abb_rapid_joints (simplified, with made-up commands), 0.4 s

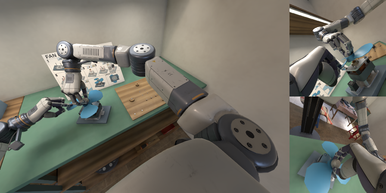R joints 96 8 -96 52 135 -96 -97, 554 6 143, -1 -1 -100, -81 59 0, 20, tips 12 29 124, 26 63 125, 6 66 125, -9 40 57, -21 40 52. L joints 44 41 -44 85 143 -51 -82, 581 81 122, 16 -81 -57, -11 56 -82, 0, tips 21 -44 81, 17 -52 126, 6 -44 75, -10 -40 66, -22 -39 60. Torso joints 598. Base. Camera 112 -49 510, 56 -40 -73, -59 -81 0
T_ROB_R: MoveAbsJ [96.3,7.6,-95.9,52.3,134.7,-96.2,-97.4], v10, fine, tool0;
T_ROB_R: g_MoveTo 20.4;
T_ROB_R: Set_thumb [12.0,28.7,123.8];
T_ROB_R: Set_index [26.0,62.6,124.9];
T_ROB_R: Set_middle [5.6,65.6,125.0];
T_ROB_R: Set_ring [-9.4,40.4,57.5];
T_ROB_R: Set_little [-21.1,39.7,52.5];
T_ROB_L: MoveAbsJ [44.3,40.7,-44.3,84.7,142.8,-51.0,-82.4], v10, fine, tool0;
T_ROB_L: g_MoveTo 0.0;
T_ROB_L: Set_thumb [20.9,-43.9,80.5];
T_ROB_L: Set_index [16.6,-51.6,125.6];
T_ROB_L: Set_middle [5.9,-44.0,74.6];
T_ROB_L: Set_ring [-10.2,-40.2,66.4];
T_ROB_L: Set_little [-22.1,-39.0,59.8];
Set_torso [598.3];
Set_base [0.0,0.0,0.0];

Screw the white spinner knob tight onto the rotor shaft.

T_ROB_R: MoveAbsJ [96.0,12.7,-95.4,59.6,134.0,-85.3,-84.1], v80, fine, tool0;
T_ROB_R: g_MoveTo 5.5;
T_ROB_R: Set_thumb [21.1,63.2,108.9];
T_ROB_R: Set_index [21.1,44.6,117.9];
T_ROB_R: Set_middle [5.1,47.5,117.1];
T_ROB_R: Set_ring [-10.4,41.5,56.2];
T_ROB_R: Set_little [-21.1,40.9,51.3];
T_ROB_L: MoveAbsJ [44.1,40.5,-44.3,84.2,142.9,-51.5,-82.7], v10, fine, tool0;
T_ROB_L: Set_thumb [20.9,-44.4,80.9];
T_ROB_L: Set_index [16.6,-52.3,125.5];
T_ROB_L: Set_middle [5.7,-43.9,75.2];
T_ROB_L: Set_ring [-10.4,-39.7,66.8];
T_ROB_L: Set_little [-22.0,-38.6,60.0];
